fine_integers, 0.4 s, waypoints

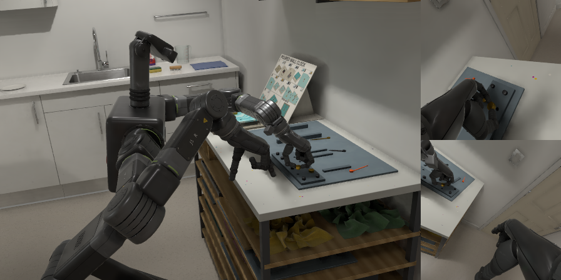R 340 -339 185, 0 1 -100, 100 0 0, 65, tips 15 -9 124, 15 99 126, 7 44 74, -10 40 66, -21 39 60. L 550 -33 36, 0 0 -100, -93 37 0, 6, tips 17 -32 106, 18 -61 108, 6 -45 63, -10 -43 56, -22 -42 51. Base. Camera 181 -1267 645, 5 93 -36, 99 -9 -7
34033,-33922,18520,-22161,-22167,-32,6488,1537,-880,12406,1498,9851,12589,653,4365,7436,-964,4028,6568,-2141,3932,5959,55003,-3327,3644,-17633,25982,-27,594,1749,-3182,10641,1797,-6065,10793,643,-4486,6281,-990,-4287,5591,-2188,-4199,5093,0,0,0

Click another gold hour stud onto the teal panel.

34025,-33930,18521,-22164,-22171,-34,6465,1532,-890,12430,1495,10253,12497,655,4370,7371,-967,4031,6509,-2122,3942,5961,54771,1014,7445,-18261,25528,10,0,1774,-3804,10352,1927,-5251,10395,643,-4488,6272,-1002,-4312,5580,-2152,-4200,5083,1,-14,1
